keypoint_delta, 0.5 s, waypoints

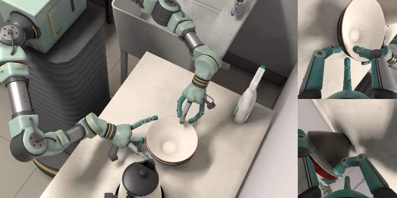R 47 1477 709, 90 42 -10, -11 45 89, 137, tips 0 -105 134, -18 -10 100, -90 52 134. L 179 1399 781, -29 82 -49, -42 -57 -71, 33, tips 0 25 146, 21 -12 146, -21 -12 146. Camera 2365, 3 85 53, 100 -3 0

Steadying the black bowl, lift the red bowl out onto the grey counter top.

R506505499499503503500499495t500504502i500500500m500500500 L499504498497498496501503502t500500500i500500500m500500500
